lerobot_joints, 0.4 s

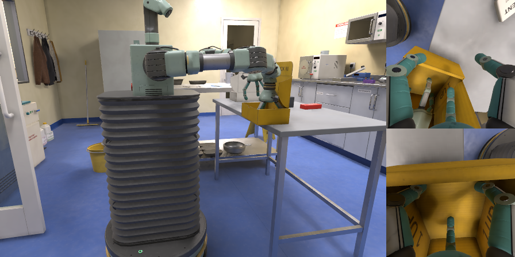R joints 93 9 -104 65 -109 95 62, 588 -37 817, -1 1 -100, -80 60 1, 103, tips 0 -60 147, 51 29 147, -51 30 146. L joints 101 26 -99 77 -116 100 75, 614 157 911, 14 -1 -99, 55 83 7, 103, tips 0 60 147, 53 -30 147, -50 -28 147. Torso joints 261. Base. Camera 9 -1133 1071, 17 95 -25, 98 -17 -1
{"right_j1.pos": 93.5, "right_j2.pos": 9.1, "right_j3.pos": -103.8, "right_j4.pos": 64.9, "right_j5.pos": -109.2, "right_j6.pos": 95.2, "right_j7.pos": 62.4, "right_grip.pos": 72, "right_thumb_x.pos": 0.0, "right_thumb_y.pos": -60.0, "right_thumb_z.pos": 146.6, "right_index_x.pos": 51.5, "right_index_y.pos": 29.3, "right_index_z.pos": 146.6, "right_middle_x.pos": -50.9, "right_middle_y.pos": 29.5, "right_middle_z.pos": 146.4, "left_j1.pos": 101.1, "left_j2.pos": 26.1, "left_j3.pos": -98.6, "left_j4.pos": 76.5, "left_j5.pos": -116.3, "left_j6.pos": 100.1, "left_j7.pos": 75.3, "left_grip.pos": 72, "left_thumb_x.pos": 0.0, "left_thumb_y.pos": 60.4, "left_thumb_z.pos": 146.6, "left_index_x.pos": 52.5, "left_index_y.pos": -30.1, "left_index_z.pos": 146.5, "left_middle_x.pos": -49.7, "left_middle_y.pos": -28.3, "left_middle_z.pos": 146.9, "t1.pos": 260.7, "forward.pos": 0.0, "left.pos": 0.0, "turn_left.pos": 0.0}

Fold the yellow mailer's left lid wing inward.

{"right_j1.pos": 92.5, "right_j2.pos": 8.5, "right_j3.pos": -104.2, "right_j4.pos": 63.3, "right_j5.pos": -108.7, "right_j6.pos": 95.5, "right_j7.pos": 61.0, "right_grip.pos": 72, "right_thumb_x.pos": 0.0, "right_thumb_y.pos": -59.6, "right_thumb_z.pos": 147.1, "right_index_x.pos": 51.3, "right_index_y.pos": 29.3, "right_index_z.pos": 146.6, "right_middle_x.pos": -50.6, "right_middle_y.pos": 29.2, "right_middle_z.pos": 146.7, "left_j1.pos": 100.5, "left_j2.pos": 22.3, "left_j3.pos": -98.0, "left_j4.pos": 72.2, "left_j5.pos": -116.5, "left_j6.pos": 101.1, "left_j7.pos": 80.7, "left_grip.pos": 75, "left_thumb_x.pos": 0.0, "left_thumb_y.pos": 60.4, "left_thumb_z.pos": 146.5, "left_index_x.pos": 53.1, "left_index_y.pos": -30.3, "left_index_z.pos": 147.0, "left_middle_x.pos": -53.7, "left_middle_y.pos": -32.3, "left_middle_z.pos": 145.9, "t1.pos": 260.3, "forward.pos": 0.0, "left.pos": 0.0, "turn_left.pos": 0.0}
